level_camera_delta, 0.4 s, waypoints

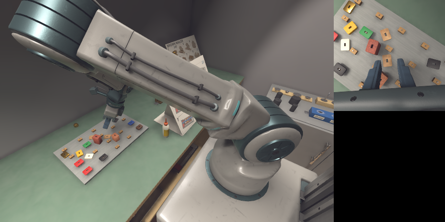R -266 469 496, -45 89 -4, -8 0 100, 28. Base. Camera 562, 1 62 78, 100 -1 0

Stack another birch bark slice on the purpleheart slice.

R487543490500495503500
